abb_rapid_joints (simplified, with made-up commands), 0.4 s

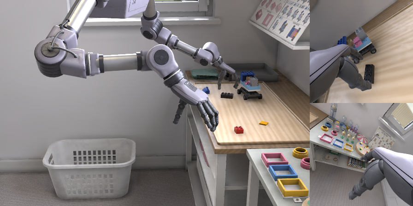R joints -24 51 126 27 -58 32, 397 -406 254, 0 0 -100, 100 0 0, 96, tips 15 -12 123, 26 105 124, 5 106 125, -16 106 122, -40 102 103. L joints -17 37 81 12 -35 43, 358 575 68, 0 0 -100, -86 -52 0, 75, tips 15 -2 125, 25 -92 125, 5 -92 125, -11 -40 66, -27 -38 60. Torso joints 736. Base. Camera 640 -1540 732, -29 90 -34, 95 31 -1
T_ROB_R: MoveAbsJ [-23.6,50.7,125.8,26.6,-58.4,32.1], v10, fine, tool0;
T_ROB_R: g_MoveTo 96.0;
T_ROB_R: Set_thumb [15.0,-12.1,123.1];
T_ROB_R: Set_index [25.9,105.4,124.4];
T_ROB_R: Set_middle [5.0,106.3,125.3];
T_ROB_R: Set_ring [-16.1,106.2,121.7];
T_ROB_R: Set_little [-39.7,102.0,103.2];
T_ROB_L: MoveAbsJ [-17.1,36.8,80.9,11.8,-34.6,43.4], v10, fine, tool0;
T_ROB_L: g_MoveTo 75.3;
T_ROB_L: Set_thumb [15.0,-1.9,124.7];
T_ROB_L: Set_index [24.6,-92.0,125.1];
T_ROB_L: Set_middle [5.0,-92.5,125.3];
T_ROB_L: Set_ring [-11.3,-40.1,66.2];
T_ROB_L: Set_little [-27.0,-37.6,59.6];
Set_torso [735.7];
Set_base [0.0,0.0,0.0];

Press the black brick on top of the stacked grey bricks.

T_ROB_R: Set_thumb [15.0,-12.0,123.1];
T_ROB_L: MoveAbsJ [-17.5,41.1,80.1,35.9,-28.3,11.9], v300, fine, tool0;
T_ROB_L: g_MoveTo 75.7;
T_ROB_L: Set_thumb [15.1,-2.2,124.4];
T_ROB_L: Set_index [24.6,-92.1,124.8];
T_ROB_L: Set_middle [5.0,-92.7,125.3];
T_ROB_L: Set_ring [-11.3,-40.1,66.7];
T_ROB_L: Set_little [-27.0,-37.5,60.1];
